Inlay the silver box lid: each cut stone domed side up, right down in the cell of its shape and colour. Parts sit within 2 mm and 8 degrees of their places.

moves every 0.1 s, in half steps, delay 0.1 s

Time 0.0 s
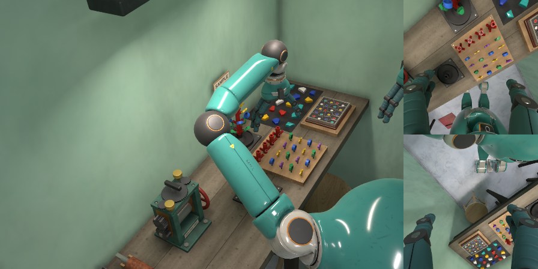C539 R623699502500600499405500468126t500425646i512574647m488574647e689666480 L535716527501600500595499532126t500575645i512426647m488426647e488675472

hold
R500494500e499490490 L500494500e497506506
R501482499e496470470 L501480499e496508513
R500466497e492448455 L501464499e496502515
R500452497503500500500e487438452 L500450497e498492516
R501446499e485436456 L500446497501500501500e504484513
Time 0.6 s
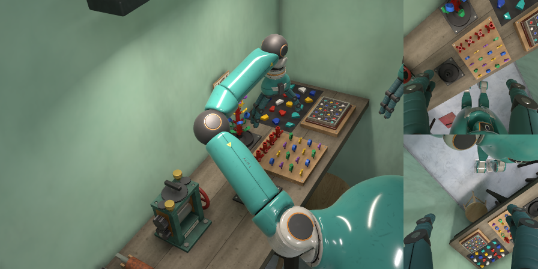C539 R623693502499600500405499468126t500425646i512574647m488574647e688660475 L535709527501600500595499532126t500575645i512426647m488426647e487676474

R501450499e489442466 L500450500e506478509
R501456499e492448480 L501456501e506476506
R500460500e496452490 L500460500e504474504
R499460501e497452494 L500462500e506474503
R500464503e499452496 L499466501e506476503
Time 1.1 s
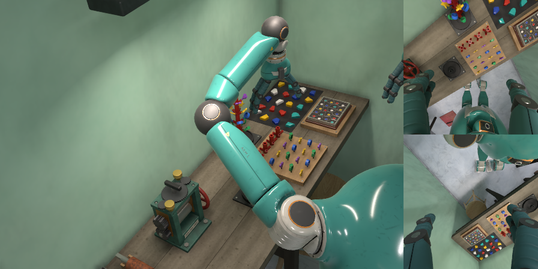C539 R623680501499600500405500468126t500425646i512574647m488574647e685645467 L535696527500600501595500532126t500575645i512426647m488426647e489670477

R500476503e500456497 L500480503499500499500e503484503
R499494504497500500500e499474501 L500496503e500500506
Re499494504 L500506503
hold
L501494499500500500500
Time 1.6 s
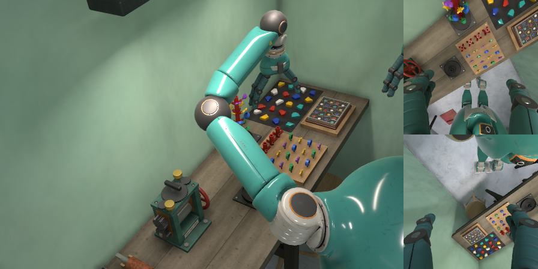C539 R623677502500600499405499468126t500425646i512574647m488574647e685636467 L535694527501600500595499532126t500575645i512426647m488426647e489668478

hold
L500498500
hold
hold
hold
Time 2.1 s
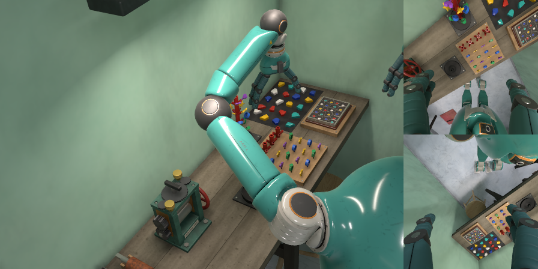C539 R623676502499600499405499468126t500425646i512574647m488574647e685636466 L535693527501600500595499532126t500575645i512426647m488426647e490668478

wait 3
B501499505
B502498515
B504497526
B505496535
B507494545
